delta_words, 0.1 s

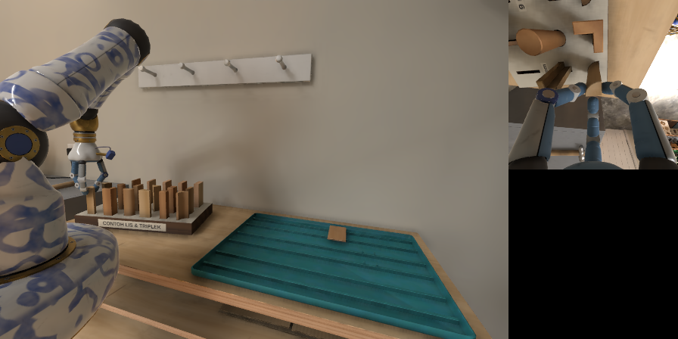R -529 196 791, -3 100 0, -66 -2 -75, 19, tips 0 -20 147, 18 10 147, -11 6 144. Base. Camera 314, 0 15 99, 100 -3 0

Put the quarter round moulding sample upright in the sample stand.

R right 0t500499500i501500500m499500499 B500500500
